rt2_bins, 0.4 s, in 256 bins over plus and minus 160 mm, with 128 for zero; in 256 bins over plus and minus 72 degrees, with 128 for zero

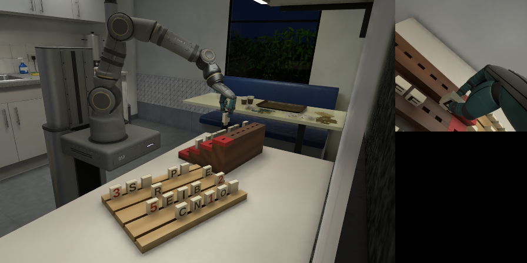R 469 207 1037, 1 0 -100, 97 -23 1, 3, tips 13 28 104, 13 49 105, 5 38 53. Base. Camera 842 -627 1274, -48 81 -32, 85 52 4

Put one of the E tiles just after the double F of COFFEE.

0 127 132 122 128 127 131 255 128 128 128 128 128 128 128 128 128 128 128 128
